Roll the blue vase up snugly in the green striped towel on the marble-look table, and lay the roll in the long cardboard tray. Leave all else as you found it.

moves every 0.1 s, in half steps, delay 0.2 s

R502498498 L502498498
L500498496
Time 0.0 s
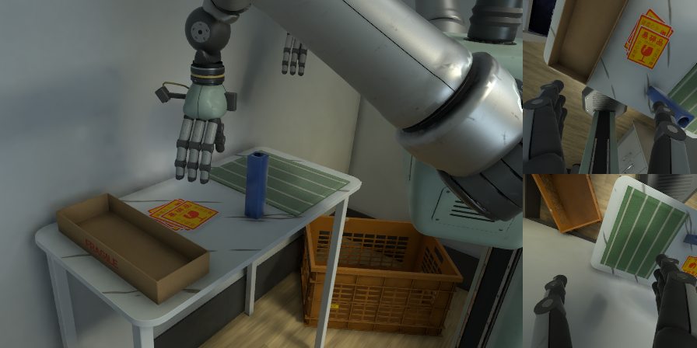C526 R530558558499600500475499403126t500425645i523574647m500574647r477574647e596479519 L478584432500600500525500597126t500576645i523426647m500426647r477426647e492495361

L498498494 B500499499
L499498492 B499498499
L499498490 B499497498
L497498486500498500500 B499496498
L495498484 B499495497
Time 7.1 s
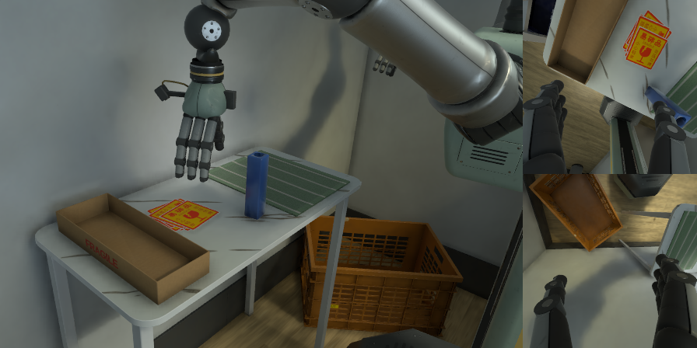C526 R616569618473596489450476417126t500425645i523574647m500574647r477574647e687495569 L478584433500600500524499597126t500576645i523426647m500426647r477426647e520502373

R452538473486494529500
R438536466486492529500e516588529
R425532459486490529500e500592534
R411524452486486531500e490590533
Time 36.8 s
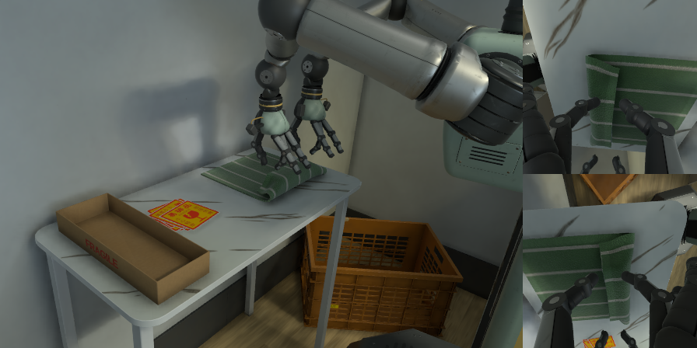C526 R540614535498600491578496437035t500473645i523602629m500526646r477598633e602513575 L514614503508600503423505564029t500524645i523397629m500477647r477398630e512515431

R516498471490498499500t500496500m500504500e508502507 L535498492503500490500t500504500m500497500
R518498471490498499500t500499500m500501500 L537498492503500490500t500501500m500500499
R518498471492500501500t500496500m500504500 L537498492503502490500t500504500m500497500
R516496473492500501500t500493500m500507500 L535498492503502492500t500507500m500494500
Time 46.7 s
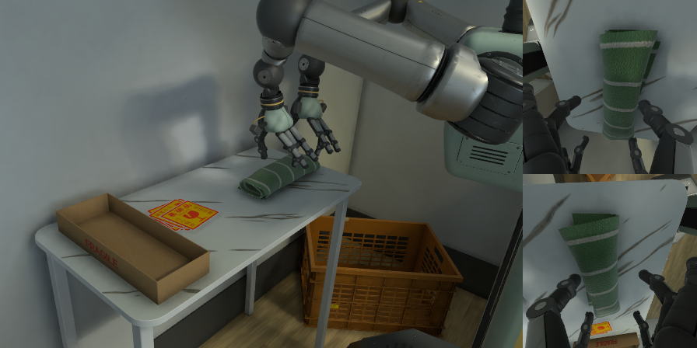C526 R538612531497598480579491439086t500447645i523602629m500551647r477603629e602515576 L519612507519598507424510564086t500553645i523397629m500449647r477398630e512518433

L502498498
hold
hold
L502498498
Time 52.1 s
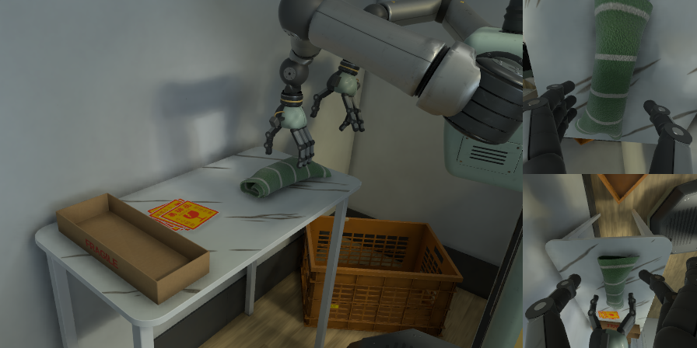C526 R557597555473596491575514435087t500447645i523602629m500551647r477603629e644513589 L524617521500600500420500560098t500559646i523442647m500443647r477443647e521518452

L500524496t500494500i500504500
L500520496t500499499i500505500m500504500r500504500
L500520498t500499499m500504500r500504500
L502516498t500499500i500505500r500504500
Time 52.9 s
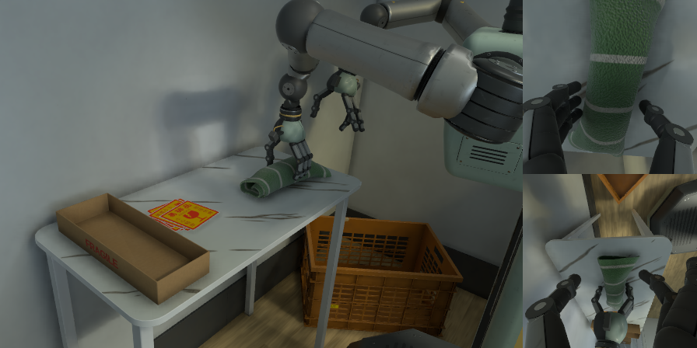C526 R557597555473596491575514435087t500447645i523602629m500551647r477603629e644513589 L524626521500600500420500561086t500554645i523451647m500450647r477451647e521523453

Lt500487500i500508500m500506500r500507500
Lt500499500i500502500m500502500r500502500
Lt500498500i500504500m500504500r500504500
Lt500498500i500505500m500506500r500506500
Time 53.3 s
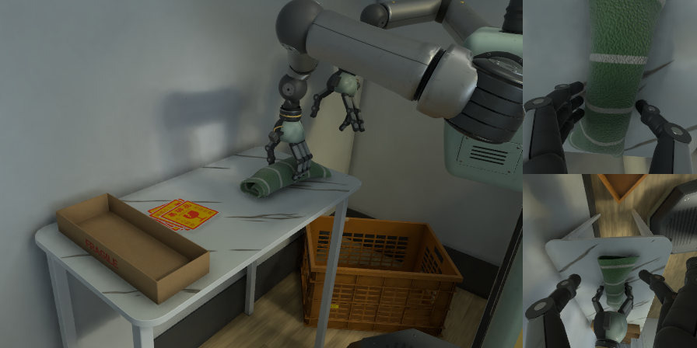C526 R557597555473596491575514435087t500447645i523602629m500551647r477603629e644513589 L524626521500600500420500561073t500545645i523456647m500455647r477455647e521524453

Lt500493500i500509500m500509500r500509500
Lt500490500i500511500m500511500r500511500
Lt500490500i500512500m500512500r500512500
Lt500489500i500505500m500505500r500505500
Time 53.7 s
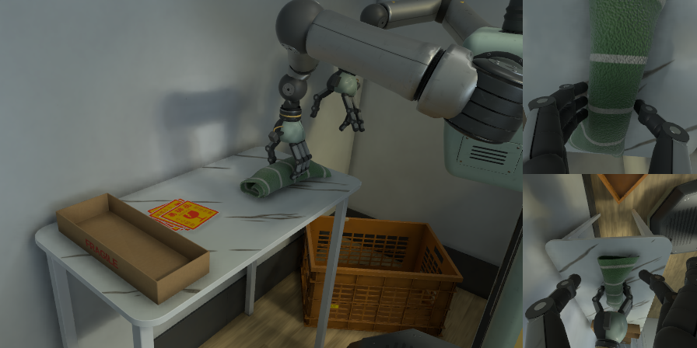C526 R557597555473596491575514435087t500447645i523602629m500551647r477603629e644513589 L524626521500600500420500561065t500543645i523461647m500461647r477461647e521524453

Lt500495500i500505500m500505500r500505500
Lt500494500i500503500m500504500r500504500
Lt500496499i500501499m500501499r500501499
Lt500486496i500506498m500507498r500507498
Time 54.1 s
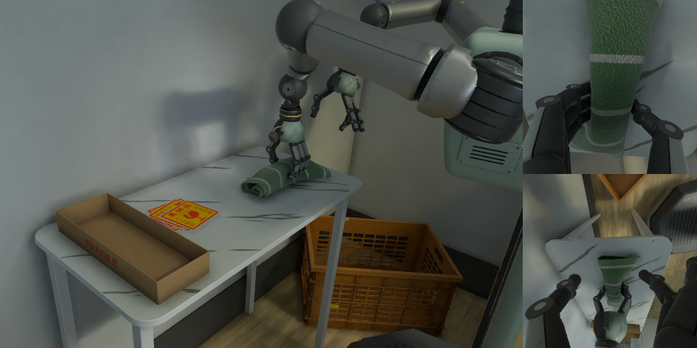C526 R557597555473596491575514435087t500447645i523602629m500551647r477603629e644513589 L524626521500600500420500561049t500536646i523470647m500469647r477469647e521524453

Lt500475492i500512497m500512497r500513497
Lt500469489i500516496m500516496r500517496
hold
hold
Lt500473491
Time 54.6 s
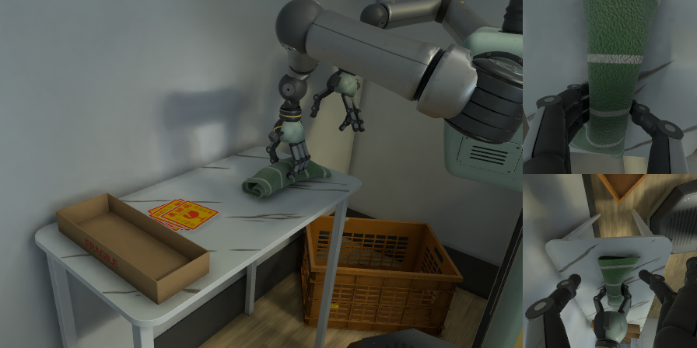C526 R557597555474596491575514435087t500447645i523602629m500551647r477603629e644513589 L524626521500600500420500561044t500532644i523471646m500470646r477469647e521524453

hold
Li500514497
hold
Lt500474492
hold
Lm500515497r500516497
L498498496
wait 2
Lt500475492m500514496r500515496
Lt500476493i500514497
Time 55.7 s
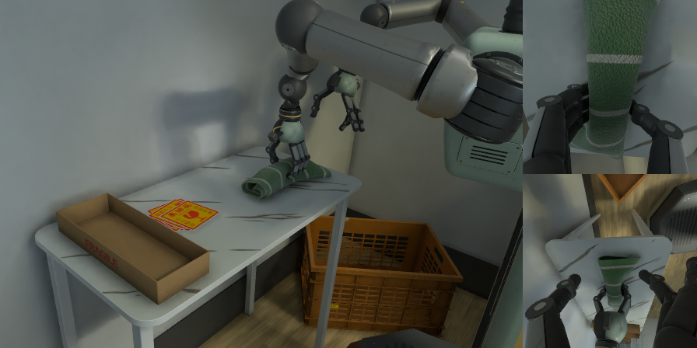C526 R557597555473596491575514435087t500447645i523602629m500551647r477603629e644513589 L524626521500600500420500561044t500532644i523471646m500470647r477469647e521524453

Li500513497m500514497
L500488496
L500476496
L500460498
L502448498e508466497
L502438498t500477493
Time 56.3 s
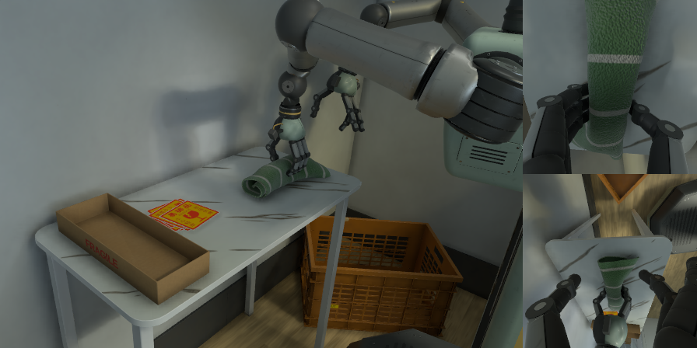C526 R557598555474596491575514435087t500447645i523602629m500551647r477603629e644513589 L523622521500600500420500560044t500532644i523471646m500470647r477469647e521521452

L502440498
L500462498
L500486496
hold
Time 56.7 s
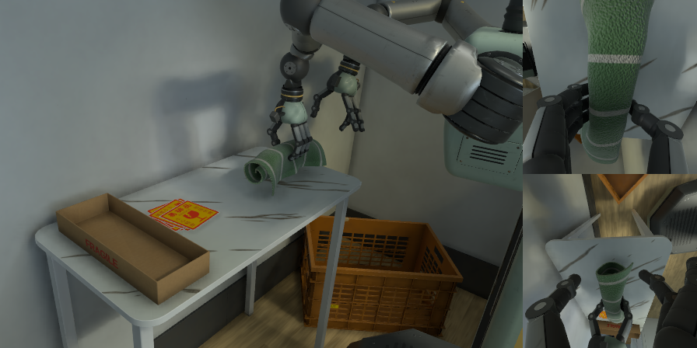C526 R557597555473596491575514435087t500447645i523602629m500551647r477603629e644513589 L524611521500600500420500561044t500532644i523471646m500470647r477470647e522515451

hold
hold
hold
hold
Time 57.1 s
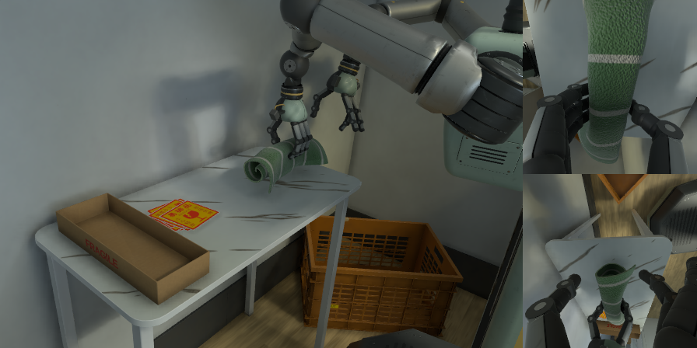C526 R557598555474596491575514435087t500447645i523602629m500551647r477603629e644513589 L523611521500600500420500561044t500532644i523471646m500470647r477470647e522514451

hold
hold
hold
hold
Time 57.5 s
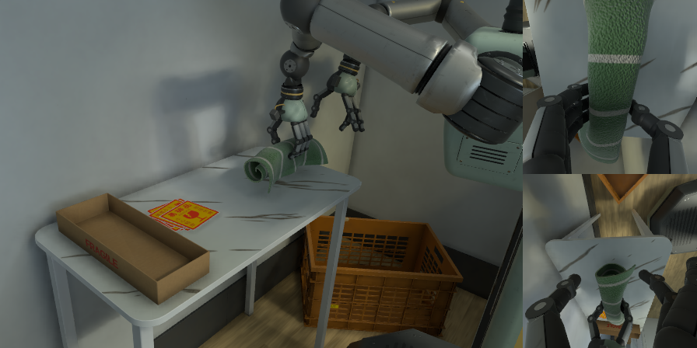C526 R557597555474596491575514435087t500447645i523602629m500551647r477603629e644513589 L523611521500600500420500561044t500532644i523471646m500470647r477470647e522514451

hold
L491486487500492500500
L478476472500482500500
L465466458500474500500
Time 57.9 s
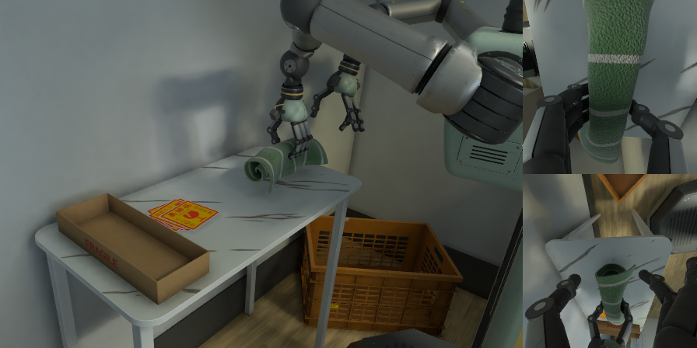C526 R557597555473596491575514435087t500447645i523602629m500551647r477603629e644513589 L523611520500600500420500560044t500532644i523471646m500470647r477470647e522514451

L454460445500468500500r500514497e485472451
L446464438500464500500m500513497e488466445
L446472436500464500500e484478445
L444480434500464500500e480492443
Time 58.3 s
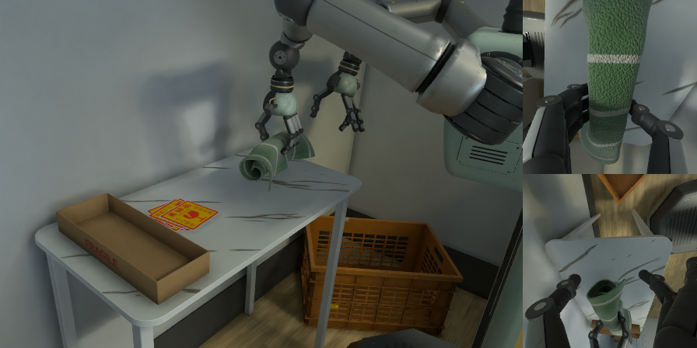C526 R557597555474596491575514435087t500447645i523602629m500551647r477603629e644513589 L513603509500600500408500539044t500532644i523471646m500470647r477470647e518508439

L440486432500462500500e480500443
L439488430498464500500e484500445
L441488430500464500500e491488449
L441488430500464500500e495486450
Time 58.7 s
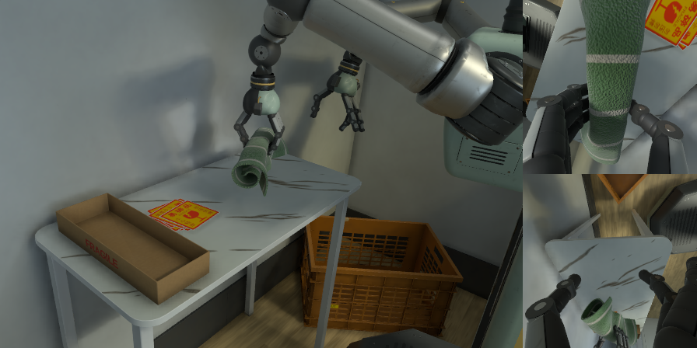C526 R557598555474596491575514435087t500447645i523602629m500551647r477603629e644513589 L500600495500600500401500512044t500532644i523470647m500470647r477470647e514507425

L440488432500464502500i500513497e493496451
L440488432500464502500t500478494e491504453
R500498498 L440488432500464500500e493506457
L439488430500464500500e495506460
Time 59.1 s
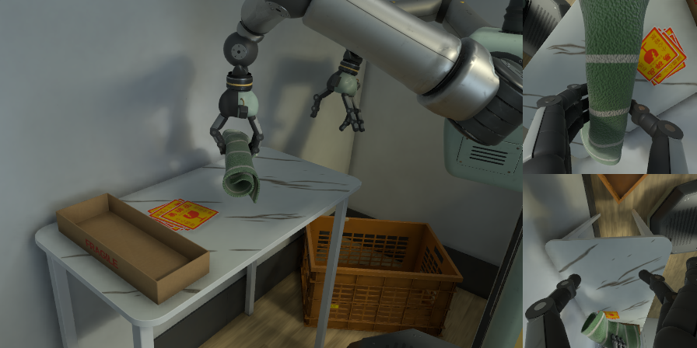C526 R557597555473596491575514435087t500447645i523602629m500551647r477603629e644513589 L489599482500600500401500488044t500532644i523470647m500470647r477471647e512505416

L441490430498464502500r500512497e496506466
L441490430498464504500e496506470
L439492430496468506500m500512497e498506476
L439496428493472510500t500478494e497506484
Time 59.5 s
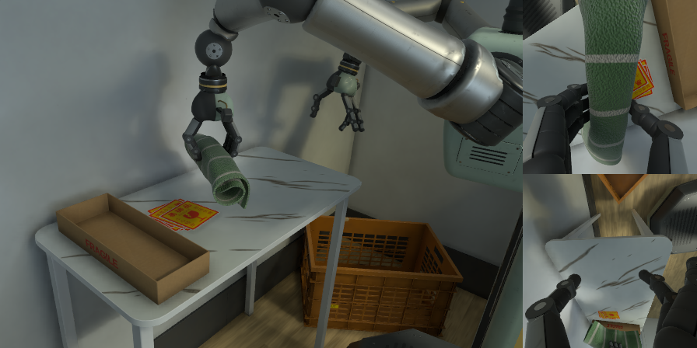C526 R557597555474596491575514435087t500447645i523602629m500551647r477603629e644513589 L475597467500600499408499461044t500532644i523470647m500470647r477471647e511506406

L437500428491472511500e499504490
L437502428489474515500
L435504426485478519500
L435508424483480519500
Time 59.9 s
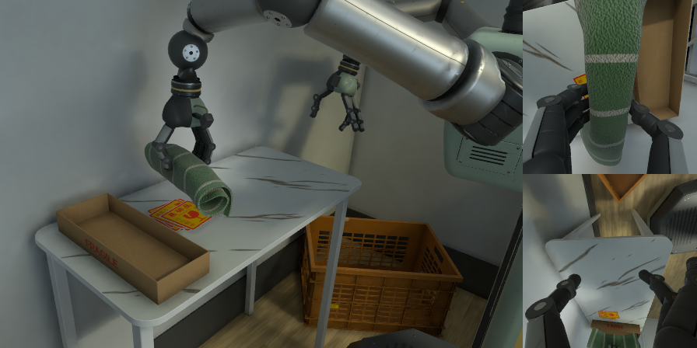C526 R557597555474596491575514435087t500447645i523602629m500551647r477603629e644513589 L461597451494600494419491442044t500532644i523470647m500470647r477471647e511507400

L435510426483480521500i500513497
L433510425480480523500t500479494
L437508428481482521500
L448506440485486517500
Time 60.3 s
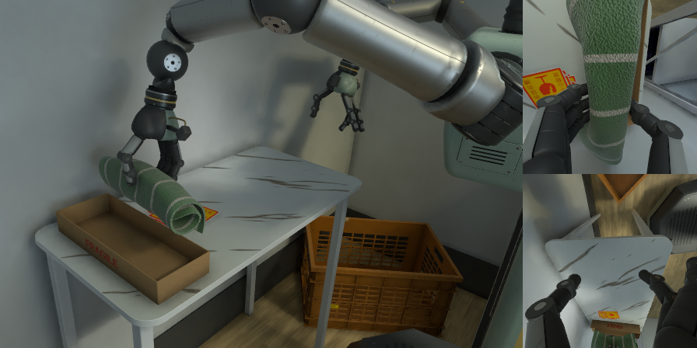C526 R557597555474596491575514435087t500447645i523602629m500551647r477603629e644513589 L446600434481596479431472433044t500532644i523470647m500470647r477471647e510510400

L463504457489490513500
L483498479i500513497
L499496492498498504500
hold
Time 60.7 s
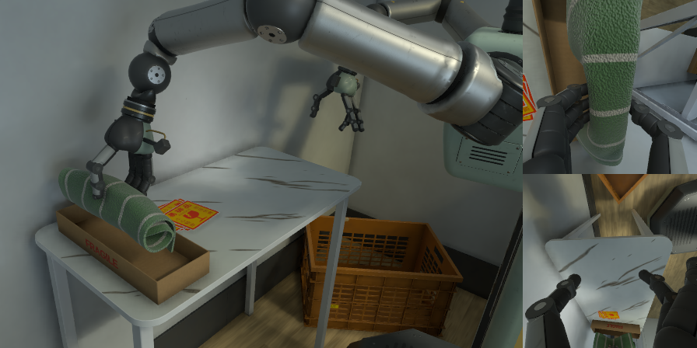C526 R557597555474596491575514435087t500447645i523602629m500551647r477603629e644513589 L435602422474591467442458430044t500532644i523470647m500471647r477471647e508513403

hold
hold
hold
L502498502
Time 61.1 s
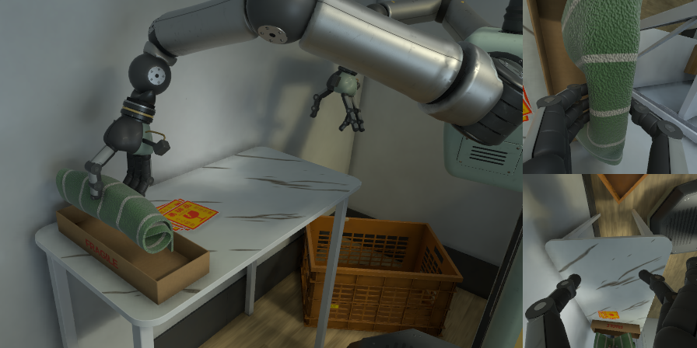C526 R557597555474596491575514435087t500447645i523602629m500551647r477603629e644513589 L435601422473590467443457430044t500532644i523470647m500470647r477471647e508513402

L504498502
hold
hold
L502496500
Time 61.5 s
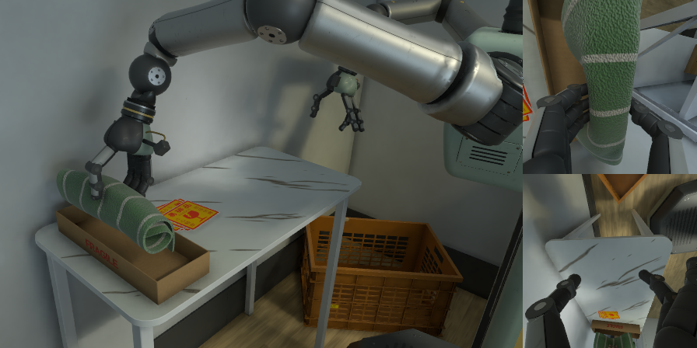C526 R557597555474596491575514435087t500447645i523602629m500551647r477603629e644513589 L435602422473590467443457430044t500532644i523470647m500470647r477471647e508513403

hold
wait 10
L508520505
L511544509
L509554509
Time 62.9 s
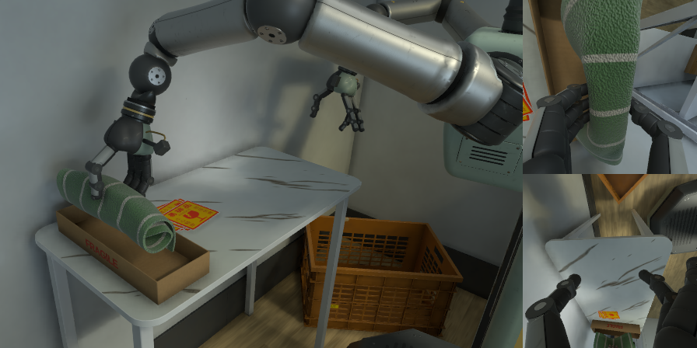C526 R557597555474596491575514435087t500447645i523602629m500551647r477603629e644513589 L435602423473590467443457430044t500532644i523470647m500470647r477471647e508513403

L508552507502500498500
L508546505506500496500
L506538502508500495500
L506530504517500487500
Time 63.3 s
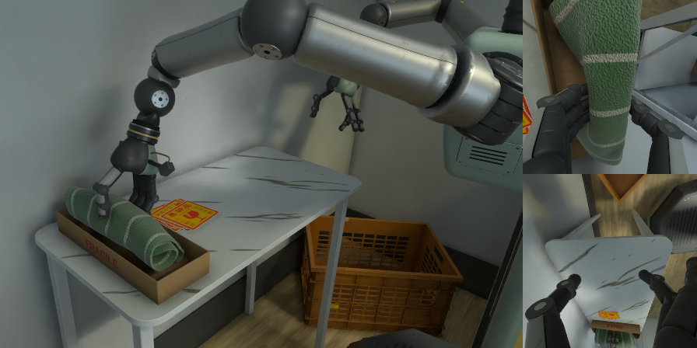C526 R557597555474596491575514435087t500447645i523602629m500551647r477603629e644513589 L437615425475591468442459429044t500532644i523470647m500470647r477471647e506520403

L506524504523500480500
L506518502528500478500
L506516502528500478500e495534486
L504514502527500480500
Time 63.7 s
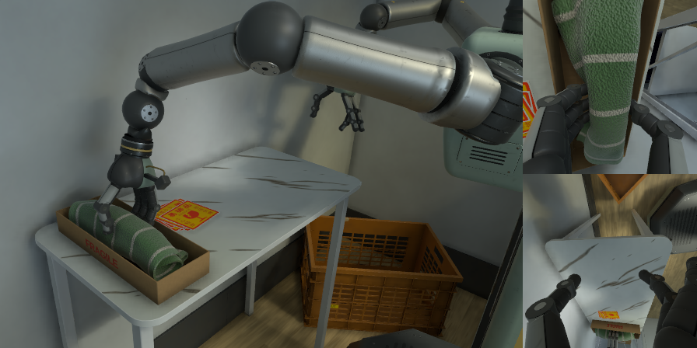C526 R557597555474596491575514435087t500447645i523602629m500551647r477603629e644513589 L438622426485597480439475425044t500532644i523470647m500471647r477471647e505524401

L504514500525500482500
L504506500515502489500
hold
Lt500478494
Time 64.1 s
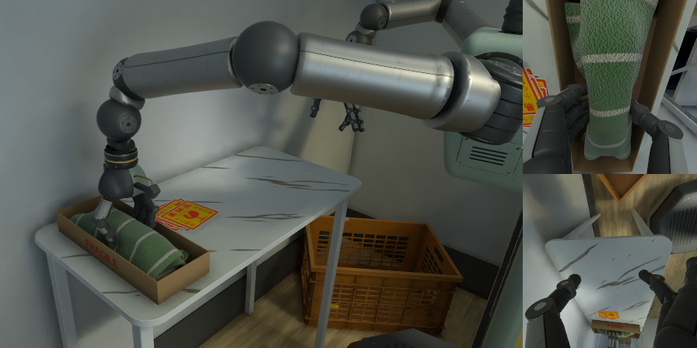C526 R557597555474596491575514435087t500447645i523602629m500551647r477603629e644513589 L438625426499600499437499422044t500532644i523470647m500471647r477471647e504530398

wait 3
Lt500479494
Lt500486497i500507499m500506499r500505499
L502500500t500499500i500497500m500496500r500495500
Lt500510501i500489500m500489500r500488500
Lt500511500i500489500m500488500r500487500
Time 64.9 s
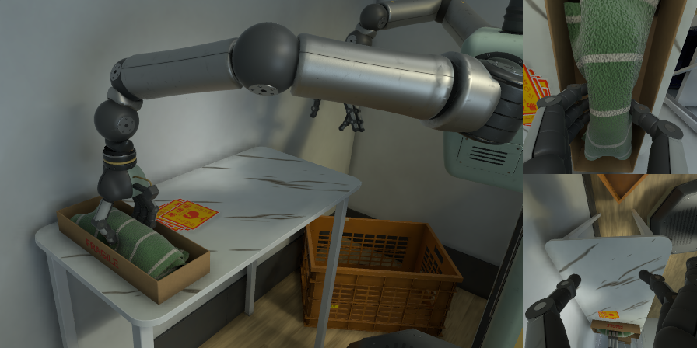C526 R557597555474596491575514435087t500447645i523602629m500551647r477603629e644513589 L438625427500600500436500423044t500533644i523470647m500470647r477471647e504531399

Lt500511500i500490500m500490500r500490500
Lt500508500i500496500m500496500r500496500
Lt500502500
hold
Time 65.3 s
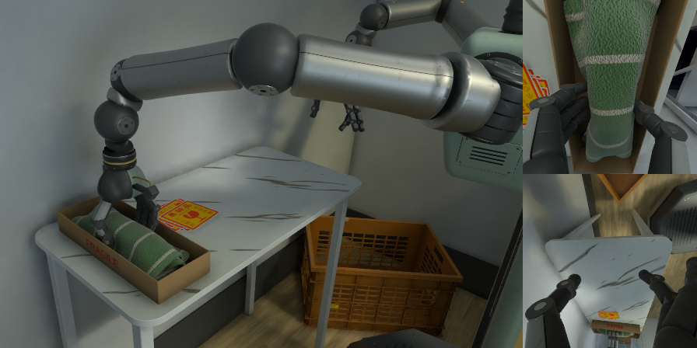C526 R557597555474596491575514435087t500447645i523602629m500551647r477603629e644513589 L438626427500600500436500423065t500542645i523459647m500459647r477459647e504531399

hold
L502496498t500501500i500498500m500498500r500498500
L502492498
L502486498
L504478498t500504500i500496500m500496500r500496500
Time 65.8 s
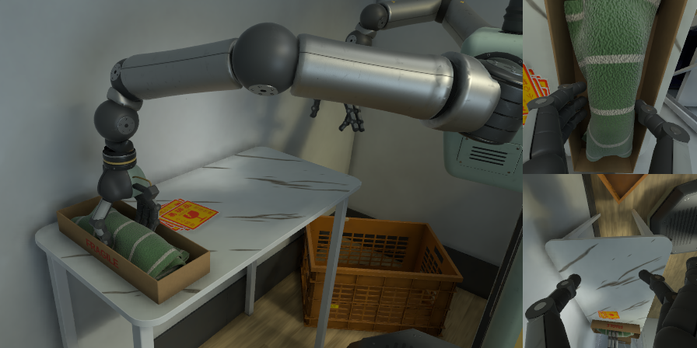C526 R557597555474596491575514435087t500447645i523602629m500551647r477603629e644513589 L438625427500600499436500423069t500544645i523457647m500457647r477457647e504531399

L504472498t500502500i500498500m500498500r500498500
L502464498t500505500i500496500m500495500r500495500
L504458498t500502500i500499500m500498500r500498500
L506452496502500500500t500505500i500495500m500495500r500496500
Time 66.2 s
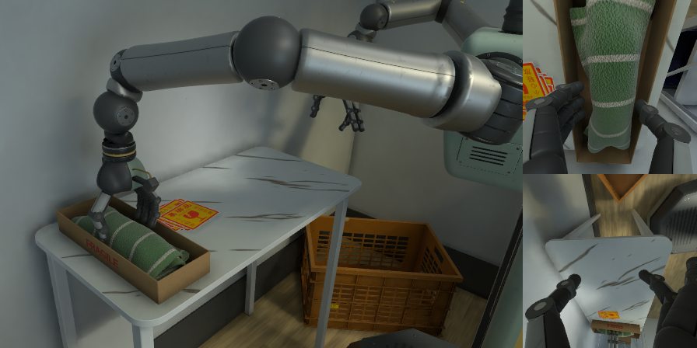C526 R557597555474596491575514435087t500447645i523602629m500551647r477603629e644513589 L438619427500600500436500423075t500547645i523454647m500454647r477454647e505528398

L513448491502498502500t500502500i500498500m500499500r500499500
L519440485504498504500t500505500i500495500m500496500r500496500
L523434482504500504500t500501500i500499500m500499500r500499500
L528430476504500504500t500504500i500496500m500496500r500496500
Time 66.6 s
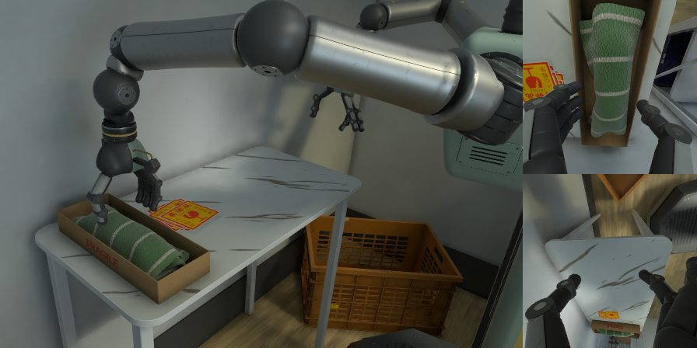C526 R557597555474596491575514435087t500447645i523602629m500551647r477603629e644513589 L440608425498600501437500423082t500551645i523451647m500451647r477451647e507521391

L530430476506500506500t500501500i500499500m500499500r500499500e526464442
L530428476506500506500t500505500i500496500m500496500r500495500
L528432478506500506500t500507500i500494500m500493500r500493500
L519458485e516480477
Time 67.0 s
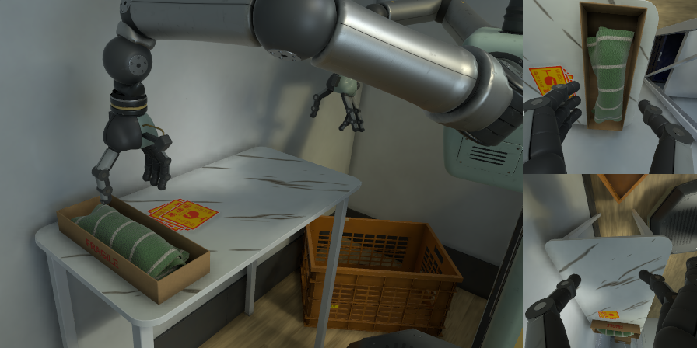C526 R557597555474596491575514435087t500447645i523602629m500551647r477603629e644513589 L446593420493600505437500423087t500553645i523448647m500448647r477448647e513514378

hold
L502498502
hold
hold
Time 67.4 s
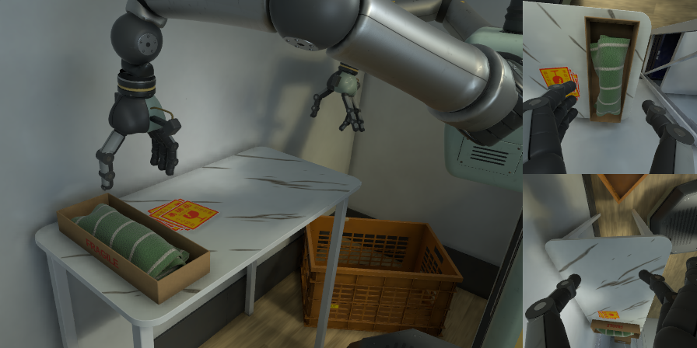C526 R557597555474596491575514435087t500447645i523602629m500551647r477603629e644513589 L448588419492599507437500423099t500559645i523443647m500442647r477442647e515511374

hold
hold
hold
hold
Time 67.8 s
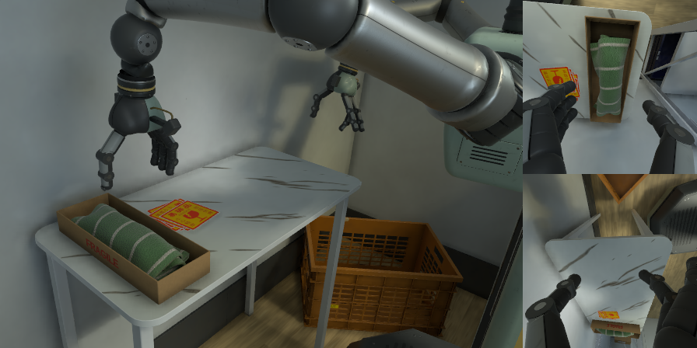C526 R557597555474596491575514435087t500447645i523602629m500551647r477603629e644513589 L448588419492599507437500423100t500559645i523443647m500442647r477442647e515511374

hold
hold
hold
hold
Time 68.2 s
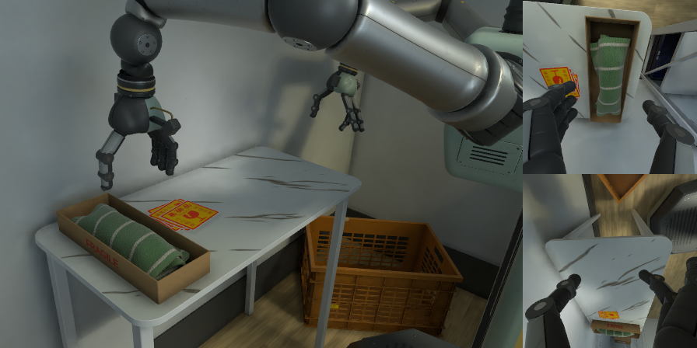C526 R557597555474596491575514435087t500447645i523602629m500551647r477603629e644513589 L448588419492599507437500423100t500559645i523443647m500442647r477442647e515511374

hold
hold
hold
hold
